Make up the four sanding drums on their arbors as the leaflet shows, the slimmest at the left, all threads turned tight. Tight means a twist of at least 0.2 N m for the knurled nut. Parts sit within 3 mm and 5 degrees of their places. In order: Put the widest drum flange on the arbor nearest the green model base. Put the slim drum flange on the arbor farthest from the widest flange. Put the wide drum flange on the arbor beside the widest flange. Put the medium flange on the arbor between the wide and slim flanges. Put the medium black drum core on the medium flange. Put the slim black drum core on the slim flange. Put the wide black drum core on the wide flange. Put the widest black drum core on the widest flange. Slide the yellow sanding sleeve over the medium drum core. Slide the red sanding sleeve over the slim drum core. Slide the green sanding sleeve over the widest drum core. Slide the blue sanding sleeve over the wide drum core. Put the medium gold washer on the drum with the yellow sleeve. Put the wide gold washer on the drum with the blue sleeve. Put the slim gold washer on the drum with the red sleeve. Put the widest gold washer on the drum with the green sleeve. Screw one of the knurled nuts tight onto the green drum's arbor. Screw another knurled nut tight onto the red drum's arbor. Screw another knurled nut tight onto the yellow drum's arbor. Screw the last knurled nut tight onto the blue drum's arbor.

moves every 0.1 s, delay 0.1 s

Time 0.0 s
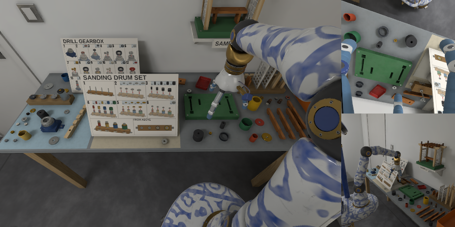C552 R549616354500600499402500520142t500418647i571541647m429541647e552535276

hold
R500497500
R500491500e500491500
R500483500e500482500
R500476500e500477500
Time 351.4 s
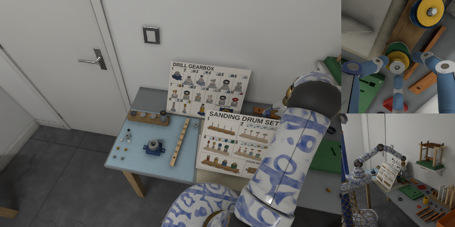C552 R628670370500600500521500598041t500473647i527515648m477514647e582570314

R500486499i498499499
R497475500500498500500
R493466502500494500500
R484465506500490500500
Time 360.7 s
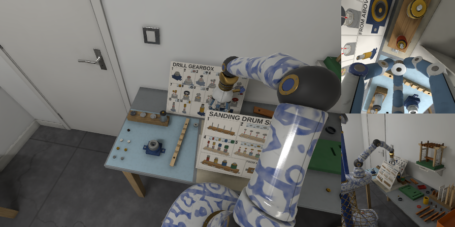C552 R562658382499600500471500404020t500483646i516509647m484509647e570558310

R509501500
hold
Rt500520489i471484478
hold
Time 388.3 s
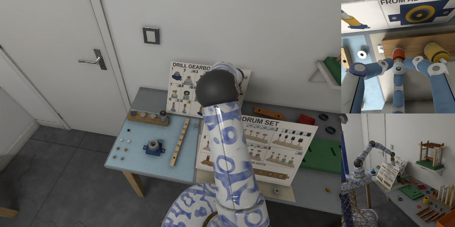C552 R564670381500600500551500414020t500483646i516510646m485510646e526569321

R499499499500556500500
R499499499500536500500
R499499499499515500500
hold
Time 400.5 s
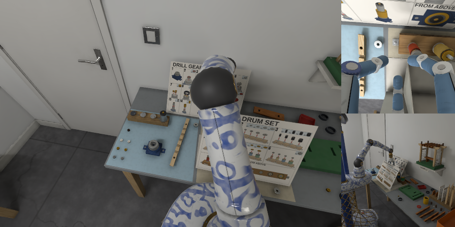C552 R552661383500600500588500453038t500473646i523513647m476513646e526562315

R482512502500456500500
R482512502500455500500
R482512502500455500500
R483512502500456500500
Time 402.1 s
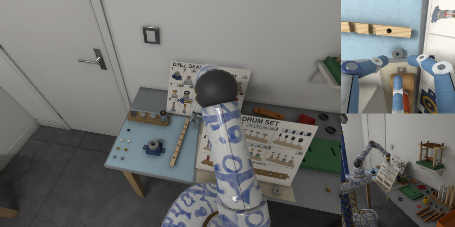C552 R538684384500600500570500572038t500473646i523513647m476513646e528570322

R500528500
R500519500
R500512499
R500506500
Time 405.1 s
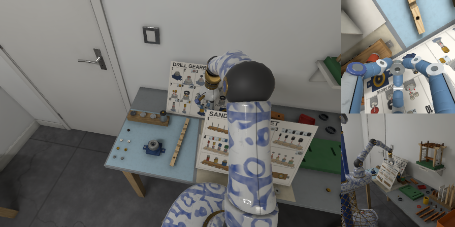C552 R548659389500600501458499591021t500481646i515508646m484509646e544559316

R530489507499455500500
R531491504500456500500e521502501
R532493499500456499500
R532497494500456499500
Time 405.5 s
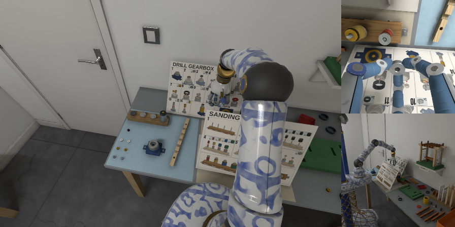C552 R561655390500600500411500546020t500481646i515508646m484509646e554560316

R531500490500456499500
R530502487500456500500
R528504484500455500500
R527506482500456499500
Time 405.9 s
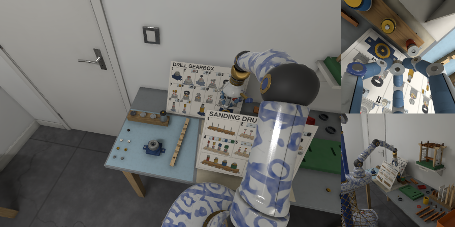C552 R574656385499600501401500483020t500481646i515508646m484509646e564558312

R525506482500457499500
R521505483499462499500
R517504487499470500500
R511503492500481500500
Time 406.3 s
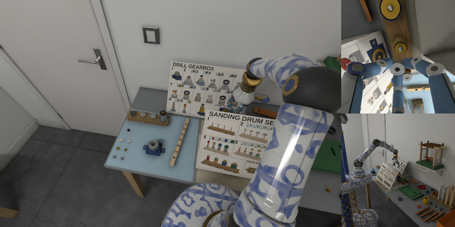C552 R583658379500600500425500434020t500481646i515508646m484509646e572557308

R505501496500492500500
Rt500519490i476486484m523486484
Rt500515493i481489488m518489488
hold
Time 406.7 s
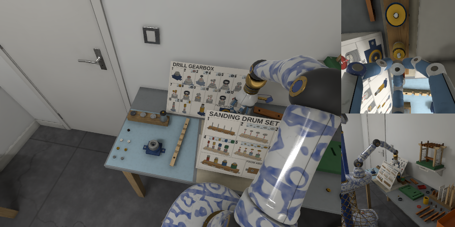C552 R584658378500600500430500429021t500481646i515508646m484509646e573557307

R500501500500498500500m519489489
R499503500500494500500m519489489
R499505500500490500500
R499507499500487500500
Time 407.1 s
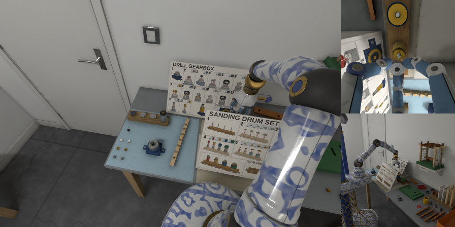C552 R584660378500600500436500423021t500481646i515508646m484509646e573558307

R498508499500486500500
R498508499500485500500
R499510499500487500500
R499513500500490500500t500516492i480488487m520488488
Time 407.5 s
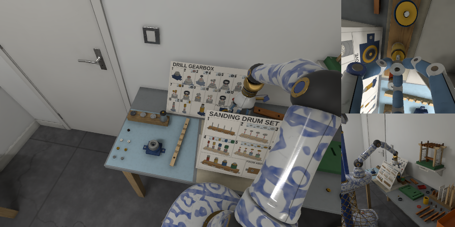C552 R584663377500600500453500412021t500481646i515508646m484509646e575559308

R499513500500495500500t500515493i481488489m519489489
R500511500500498500500
R500509500
R500508500
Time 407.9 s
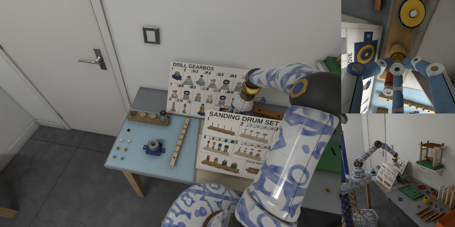C552 R583668378500600500458500409021t500481646i515508646m484509646e576561310

R500506500
Rt500516492i479488487m520488488
Rt500518491i477486485m522487486
Rt500521489i474485482m525486483
Ri473484481m526485482
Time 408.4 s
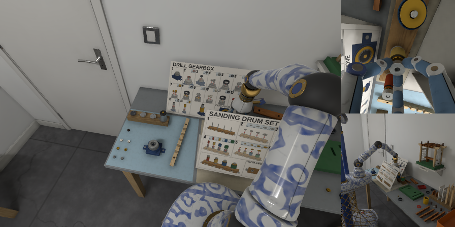C552 R584670378500600500457500409021t500481646i515508646m484509645e577562310

R499501500500513500500t500521488
R499501500500537500500
R499501500500554500500
R499501501500561500500
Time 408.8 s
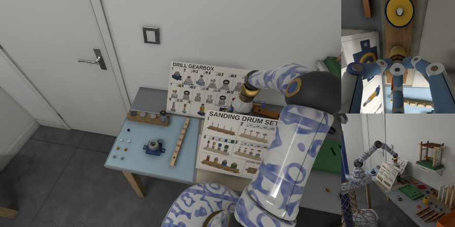C552 R584670377500600500422500437020t500481645i515508646m484509645e573561311

R499501501501561501500e480498507
R499501501501562501500
R499501501500561500500
R499501501500562500500
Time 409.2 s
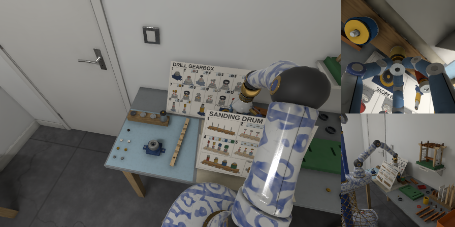C552 R583670378500600500402500520020t500481645i515508646m484509645e565560314

R499501501500562500500
R499501501500562501500
R500501501500562501500
R500501501500562500500t500521489i473486481m525484483
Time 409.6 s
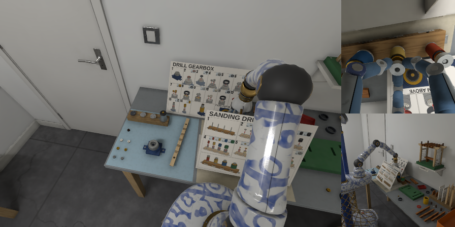C552 R583670378500600500454500589020t500481645i515508646m484509645e559561316

R500501501500562500500
R500501501501561500500
R500501500501561500500
R500501500500562500500e480506507
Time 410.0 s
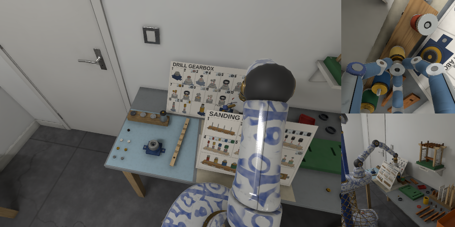C552 R584670378500600500540500592020t500481645i514508645m483509645e552562318

R500502500500563500500
R500502500500561500500
R500501499501561500500
R499502499501562500500
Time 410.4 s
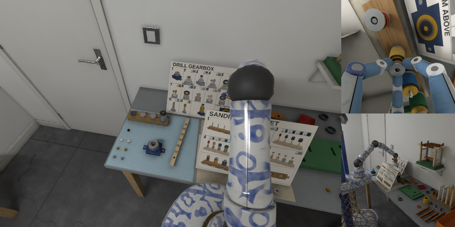C552 R584670378500600500596500527020t500481645i514508645m483508645e545565321

R499502499500562500500
R499502499500561501500m527486482
R499502499500562501500e481512507
R498502499500562500500
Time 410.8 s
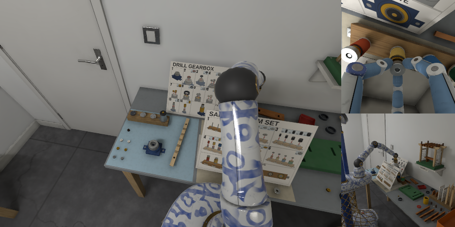C552 R584670378500600500581501442020t500481645i515508646m484509645e538569323

R498502499500562500500
R498502499500561500500
R498502499500561500500
R498502499500562500500
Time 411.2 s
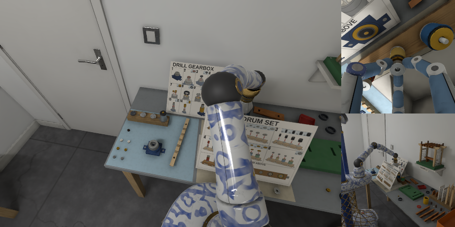C552 R584670378500600500506500400020t500481645i516508646m485509645e532574325

R498502499500549500500i472486481m525484483
R498502500500526500500
hold
hold
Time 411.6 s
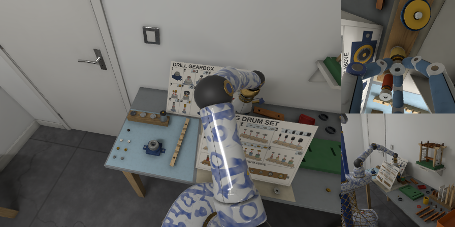C552 R584670378501600500462501407020t500481645i515508646m484509645e529576326

Rt500516492i478489487m520488488
Rt500506498i492496497m507496497
Rt500499500i501500500m500501500
Rt500499500m499501500
Rt500499500i501501500m498501500
Rt500498500i501501500m498501500
Rm498501500
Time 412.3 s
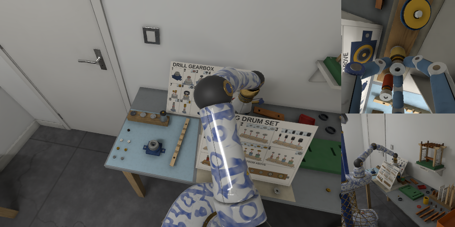C552 R584671378501600500462500407026t500478646i519509646m483510645e529576326

Rt500498499i501501499
Rt500500499i500501499
Rt500501500
R500500500500496501500
R500499500500475500500t500501500e504497499
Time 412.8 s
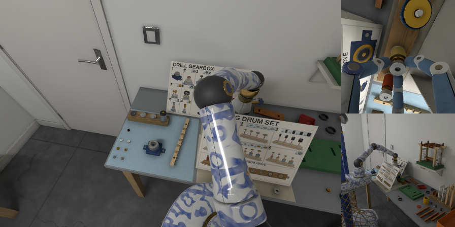C552 R584671378500600500463500407029t500477645i519510646m481511645e529576326

R501499501500453500500
R501499501500442500500
R501499501500439500500i500499500
R500499500500439500500i501500500m499500500
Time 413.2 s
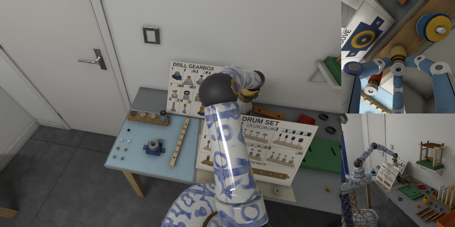C552 R584671378500600500528500404028t500478645i519511646m481511645e534572325

R500499500500438500500t500499500i502501500m499501500
R501499500500439500500t500498501i502501501m498501501e513491495
R501499500500439500500
R500499500500440500500t500498501i501501501
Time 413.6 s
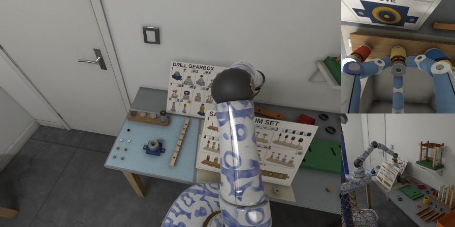C552 R584670378500600500593500462031t500477646i521511646m480512646e540567322

R500499500500439500500m499501500
R500499500500439500500m499501500
R500499500499439499500t500499500
R501499500500440499500
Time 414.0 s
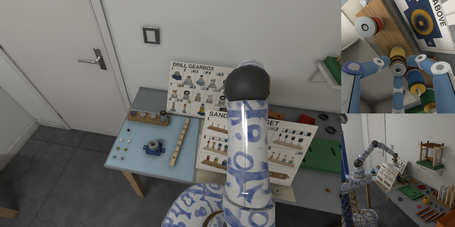C552 R584670378500600500587500549034t500476646i522512647m479513646e547564320

R500499500500440500500
R500499500499440500500
R500499500499439500500e514497496
R500499500499439500500
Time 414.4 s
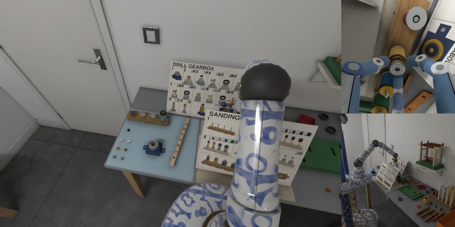C552 R584670378500600500518500598034t500475646i522512647m478513646e554562317

R500499500500439500500
R501500500500439500500
R501500500500439500500
R500499500499440500500
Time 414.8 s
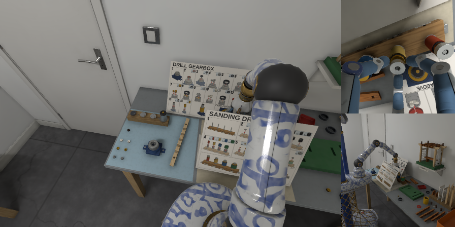C552 R584670378500600500434500575034t500475646i522512647m478513646e561561315

R500499499499440500500
R500499499500440500500
R500500500500444500500
R500499500500464500500
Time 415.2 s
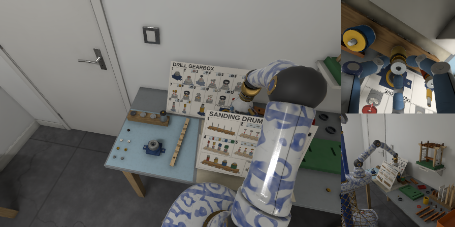C552 R584669378500600500400500497034t500475646i522512647m478513646e569561313

R500500500500487500500
hold
hold
Rt500502500i497499500m502499500
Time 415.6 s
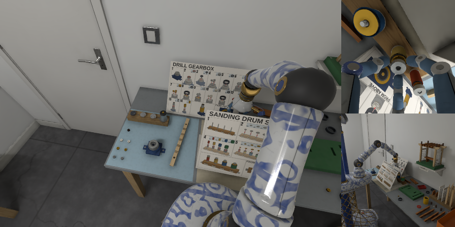C552 R584669378500600500403500476034t500475646i522512647m478513646e570561312

Rt500504500i495498500m504498500
hold
Rt500504500i495497500m504498500
Rt500504500i499499499m504498500
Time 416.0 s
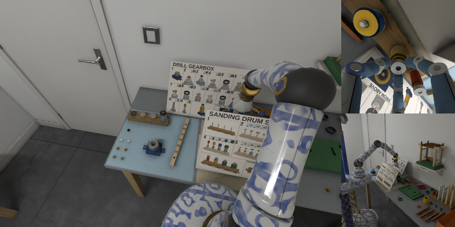C552 R584669378500600500403500476025t500479646i518510647m482511646e570561312

Rt500504500i500500499m504498500
Rt500501500i497498499m501499500
Rt500508496i486491493m511493494
Rt500515492i477487487m519488488
Rt500516492i478487487m520488487
R500499500500504500500m519489488
R500499500500524500500
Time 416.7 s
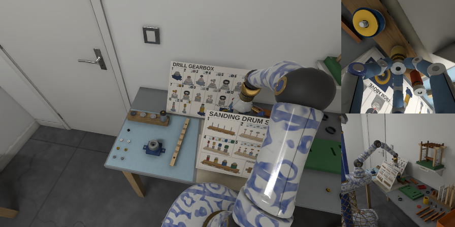C552 R584670378500600500403500477021t500482646i516510646m484509646e569561312

R500499500501547500500e484498505
R500499500501559500500t500516492i478487487m520488488
R500499500500560500500t500518490i475486484m522486485
R500499500500560500500t500520489i472485482m525485483
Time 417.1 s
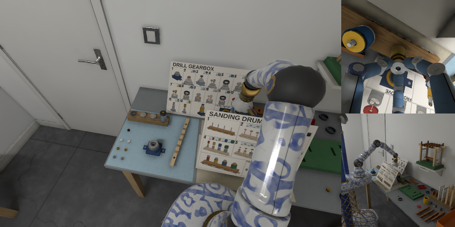C552 R584670378500600500409500542021t500482646i516509646m485510646e563560314

R500499500500561500500t500521488i471484481m526484482
R500499500501561500500
R500499500501561500500i472483481m526485482
R500499500500561500500
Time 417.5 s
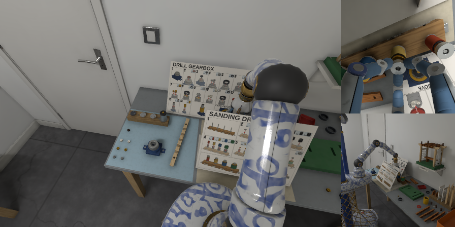C552 R584670378500600500476500597020t500482646i516510646m485509646e556561316

R499499500500561501500e481505507
R499499500501560500500
R499499500500560500500
R500499500500561500500
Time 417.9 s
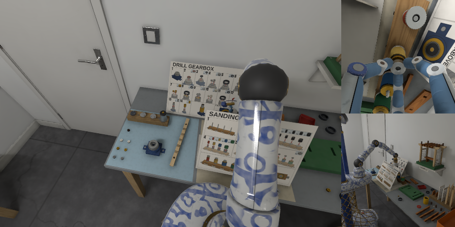C552 R584670378500600500560500580020t500482646i515509646m484509646e549563319

R499499501500561500500
R499499500500561500500
R499499500501560500500
R499499500501561500500
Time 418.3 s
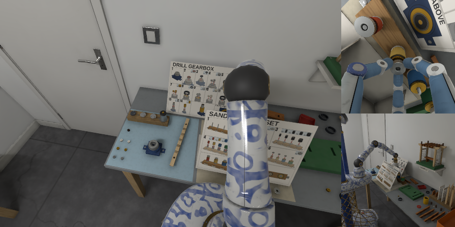C552 R584670378500600500600500504020t500482646i515509646m485509646e542566321

R499499500500561500500e481511507
R499499500500561500500
R499499500500561500500
R499499500500561500500
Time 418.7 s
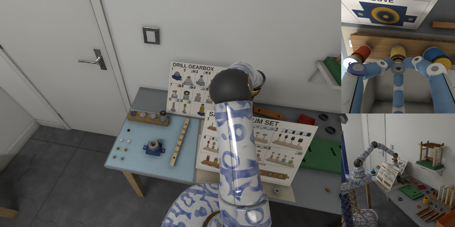C552 R584670378500600500565500424020t500482645i516509647m485510646e535571324

R499499500500560500500
R499499500500560500500
R499500500500557500500
R499499500500537500500
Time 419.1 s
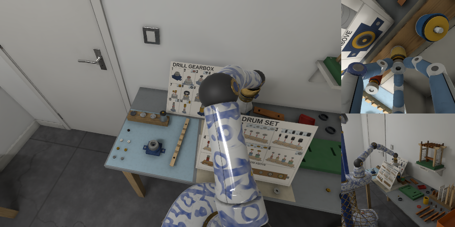C552 R584670378500600500483500401020t500482645i516509647m485510646e530576326

R499499500500514500500e496504501
hold
hold
Rt500516492i477487486m519488488
